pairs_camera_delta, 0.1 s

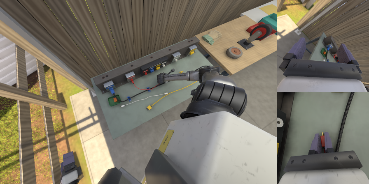R 289 -152 934, 53 -21 82, 68 68 -27, 13. L -361 343 465, -52 -68 52, 49 -74 -46, 94. Base. Head -57 69. Camera 838, 0 -36 -93

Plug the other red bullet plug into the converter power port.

R: position x=+0 y=-2 z=-4 grip=-13 | base forward=+0 left=+0 turn_left=+0.0 | head pan=+0.1 tilt=+0.0
